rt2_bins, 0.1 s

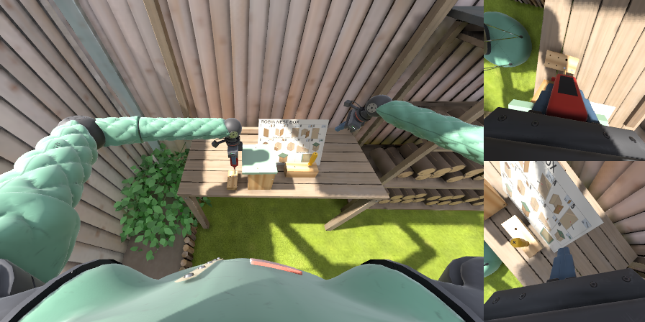R 803 -517 1064, 36 24 -90, 86 -45 22, 0. L 673 37 972, 0 -2 -100, 100 0 0, 42. Base. Head 0 52. Camera 140 -5 1643, 61 0 -79, 0 -100 0

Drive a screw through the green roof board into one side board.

0 128 128 128 128 128 128 255 128 129 125 127 128 128 179 128 128 128 128 128
